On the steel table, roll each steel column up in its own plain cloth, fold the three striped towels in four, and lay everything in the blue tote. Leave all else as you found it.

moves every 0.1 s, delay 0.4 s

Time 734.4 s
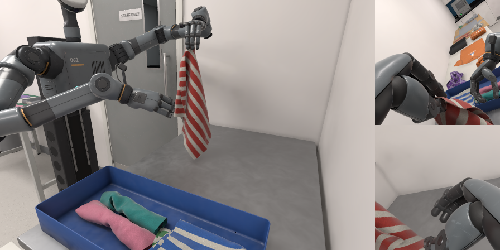C519 R483545434545553572584500446034t517522623i526572625m506572625r485572621e357549390 L506493473492591460516541590000t517460623i524446625m506448624r487452621e464472581

hold
hold
hold
hold
hold
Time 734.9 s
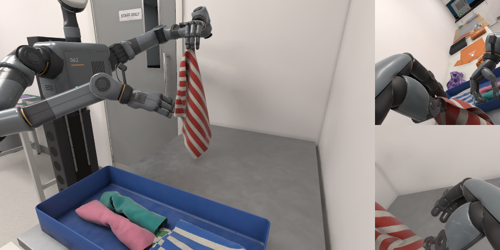C519 R483545434545553572584500446034t517522623i526572625m506572625r485572621e357549390 L506493473492591460516541590000t517460623i524446625m506448624r487452621e464472581

hold
hold
hold
hold
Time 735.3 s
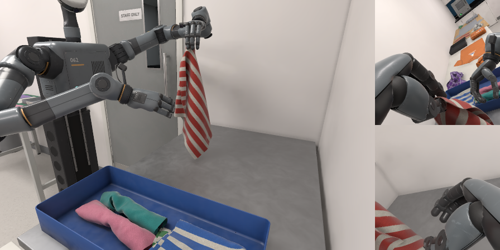C519 R483545434545553572584500446034t517522623i526572625m506572625r485572621e357549390 L506493473492591460516541590000t517460623i524446625m506448624r487452621e464472581

hold
hold
hold
hold
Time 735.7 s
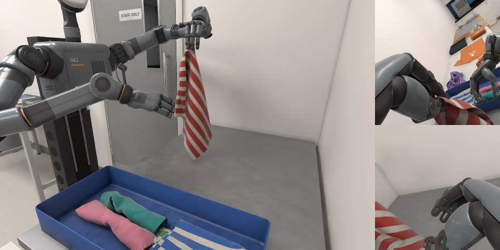C519 R483545434545553572584500446034t517522623i526572625m506572625r485572621e357549390 L506493473492591460516541590000t517460623i524446625m506448624r487452621e464472581

hold
hold
hold
hold
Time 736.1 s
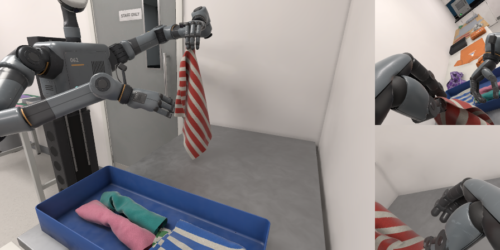C519 R483545434545553572584500446034t517522623i526572625m506572625r485572621e357549390 L506493473492591460516541590000t517460623i524446625m506448624r487452621e464472581

hold
hold
hold
hold
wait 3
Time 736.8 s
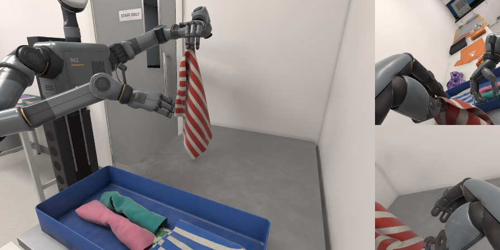C519 R483545434545553572584500446034t517522623i526572625m506572625r485572621e357549390 L506493473492591460516541590000t517460623i524446625m506448624r487452621e464472581

hold
hold
hold
hold
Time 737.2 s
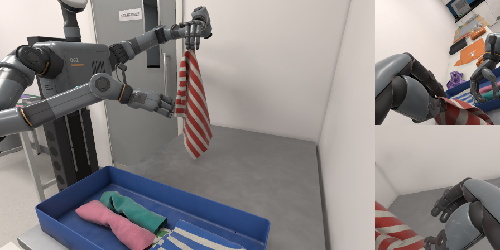C519 R483545434545553572584500446034t517522623i526572625m506572625r485572621e357549390 L506493473492591460516541590000t517460623i524446625m506448624r487452621e464472581

R505505508502498499500r500499500
R512510516504497497500t500505500i500498500m500498500r500498500
R515511519505497497500t500502500
R514511518505497497500t501505499i500497499m500498499r500497500
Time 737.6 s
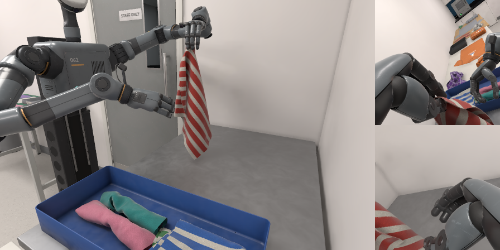C519 R483545434545553572584500446034t517522623i526572625m506572625r485572621e357549390 L506493473492591460516541590000t517460623i524446625m506448624r487452621e464472581

R512510517505497497500t501513497i499492499m500495499
R511509517505496497500t500499500i500499500m500499500r500497500
R510508517505496497500t500504500i500498500m500498500
R510508516505497497500t499495502i500502501
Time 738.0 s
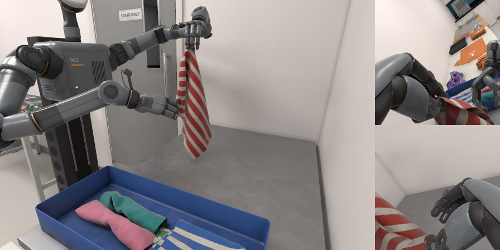C519 R489550441544546577587501451029t517525623i526570624m506570625r485570621e362554394 L507493473492591460516540590000t517460623i524446625m506448624r487452621e464472581

R509507515t500503500i500497500
R509506515t500497501i500500501
R508505516
R507505515i500502500
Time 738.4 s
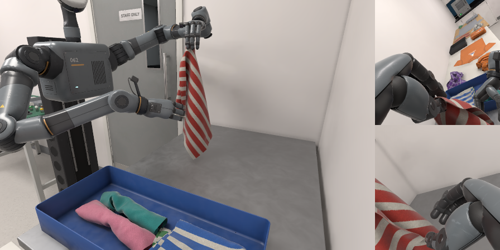C519 R493553448541539582589500455022t517529623i525567624m506568624r486567621e366556397 L506493473493591460516540590000t517460623i524446625m506448624r487452621e464472581

R507503514
R506502512
R505501510
R504501509
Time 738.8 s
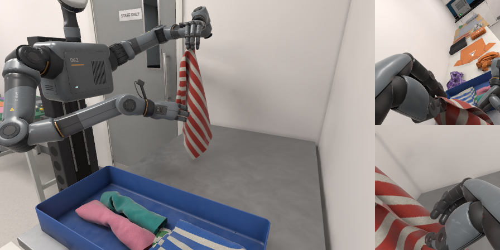C519 R496556455541538583590500456023t517527624i525566625m506567624r486567621e370560403 L506493473492591460516540590000t517460623i524446625m506448624r487452621e464472581

R504501508
R503501507
R503500506
R502500505
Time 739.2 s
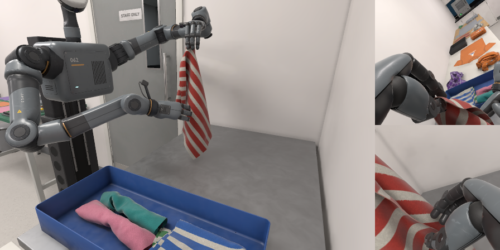C519 R499557460541538583590500456024t517527624i525567625m506567624r486567621e374563408 L506493473492591460516541590000t517460623i524446625m506448624r487452621e464472581

Re502499499
hold
hold
hold
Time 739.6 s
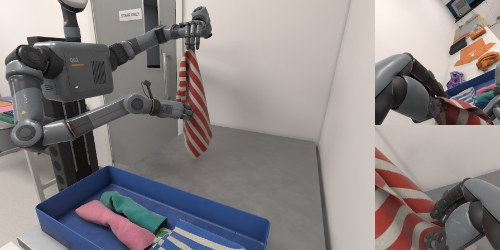C519 R500557463541538583590500456024t517527624i525567625m506567624r486567621e375564409 L506493473492591460516541590000t517460623i524446625m506448624r487452621e464472581

hold
hold
hold
hold
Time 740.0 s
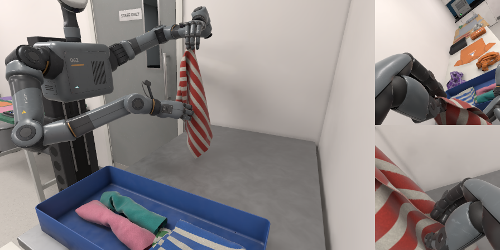C519 R500557463541538583590500456024t517527624i525567625m506567624r486567621e376564409 L506493473492591460516541590000t517460623i524446625m506448624r487452621e464472581

hold
hold
hold
hold
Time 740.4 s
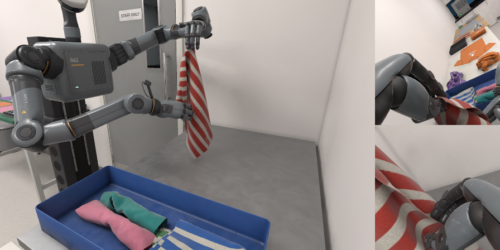C519 R500557463541538583590500456024t517527624i525567625m506567624r486567621e376564409 L506493473492591460516541590000t517460623i524446625m506448624r487452621e464472581

hold
hold
hold
hold
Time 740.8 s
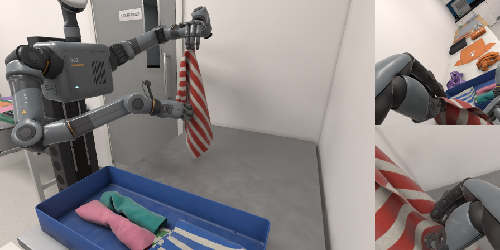C519 R500557463541538583590500456024t517527624i525567625m506567624r486567621e376564409 L506493473492591460516541590000t517460623i524446625m506448624r487452621e464472581

hold
hold
hold
hold
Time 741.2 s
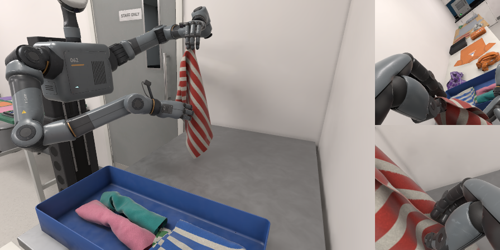C519 R500557463541538583590500456024t517527624i525567625m506567624r486567621e376564409 L506493473492591460516541590000t517460623i524446625m506448624r487452621e464472581

hold
hold
hold
hold
hold
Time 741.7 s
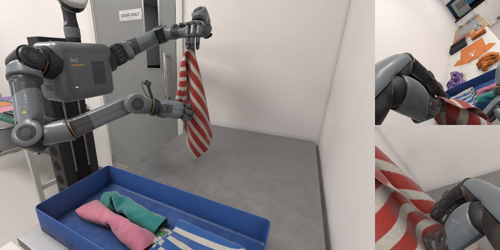C519 R500557463541538583590500456024t517527624i525567625m506567624r486567621e376564409 L506493473492591460516541590000t517460623i524445625m506448624r487452621e464472581

R501499501i500499500
R503499502500499500500t500501499i500501500m500501500r500499500
R503500503t500501499i500499500m500499500
R503500503500499500500t500501500
R503500503500498500500t500505499i500497499m500499500r500496500
R503500502t501512498i500494499m500498500
R503500502500499500500t501518495i499491498m500496499
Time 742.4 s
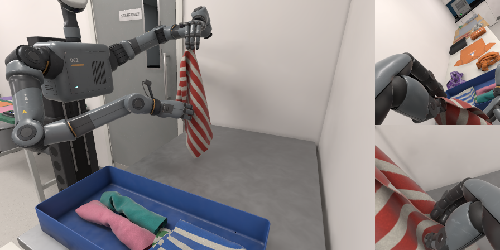C519 R501557464540538583590500456024t517527623i525567625m506567624r486567621e377563409 L506493473492591460516541590000t517460623i524445625m506448624r487452621e464472581

R503499503r500498500
Rt499490502i500504501m500501500r500503500
Rm500502501
Rt499484504i501507502
